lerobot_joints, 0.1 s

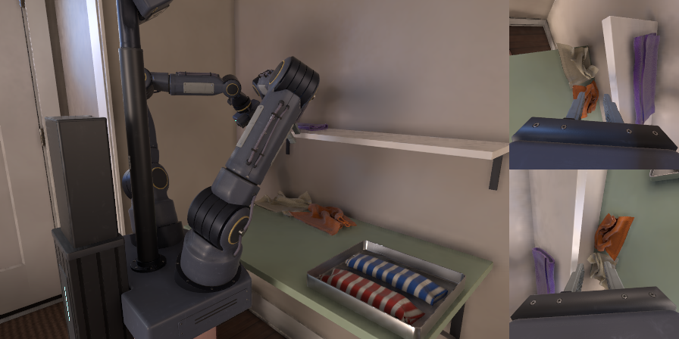R joints -14 31 42 82 -65 72 -41, 533 8 356, 63 1 -78, -75 -25 -61, 37. L joints 22 10 47 93 -45 55 -71, 532 188 355, 62 -1 -78, 75 -26 60, 34. Torso joints 460. Base. Camera -319 -764 489, 64 74 -22, 76 -65 -1
{"right_j1.pos": -14.2, "right_j2.pos": 30.8, "right_j3.pos": 41.8, "right_j4.pos": 81.9, "right_j5.pos": -65.2, "right_j6.pos": 72.0, "right_j7.pos": -41.3, "right_grip.pos": 34, "left_j1.pos": 21.5, "left_j2.pos": 10.0, "left_j3.pos": 46.5, "left_j4.pos": 93.5, "left_j5.pos": -45.3, "left_j6.pos": 55.0, "left_j7.pos": -71.3, "left_grip.pos": 31, "t1.pos": 460.4, "forward.pos": 0.0, "left.pos": 0.0, "turn_left.pos": 0.0}

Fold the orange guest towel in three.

{"right_j1.pos": -8.7, "right_j2.pos": 29.9, "right_j3.pos": 42.3, "right_j4.pos": 87.0, "right_j5.pos": -62.4, "right_j6.pos": 68.3, "right_j7.pos": -46.9, "right_grip.pos": 34, "left_j1.pos": 20.1, "left_j2.pos": 13.5, "left_j3.pos": 46.0, "left_j4.pos": 96.0, "left_j5.pos": -47.3, "left_j6.pos": 55.1, "left_j7.pos": -72.5, "left_grip.pos": 34, "t1.pos": 460.4, "forward.pos": -0.2, "left.pos": -0.2, "turn_left.pos": 0.0}
